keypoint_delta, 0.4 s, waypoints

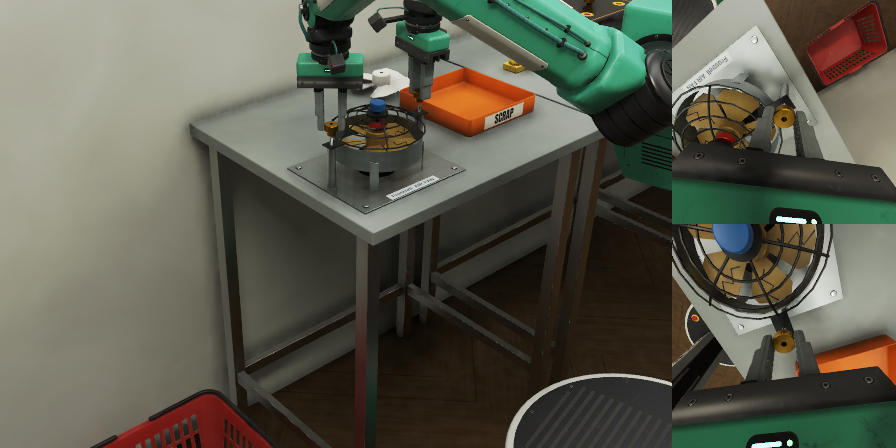R 156 656 1575, 1 100 0, -49 0 87, 25. L -11 657 1432, 1 100 0, -100 1 5, 25. Base. Camera 789, 0 52 86, 100 0 0

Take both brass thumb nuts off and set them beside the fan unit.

R520475476483500521514499480 L520474477524499503473500499
